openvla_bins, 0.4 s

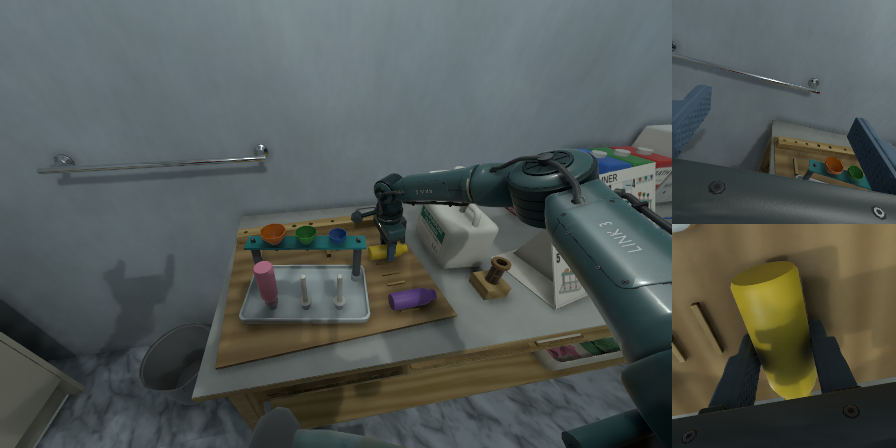R 150 80 698, 10 79 61, -22 -58 78, 38. L -368 -88 102, -10 -44 89, 99 -12 5, 110. Base. Head -12 36. Camera 514, 0 -81 -59

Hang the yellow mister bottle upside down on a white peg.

125 102 109 142 111 147 81 128 128 128 128 128 128 255 128 128 128 128 128
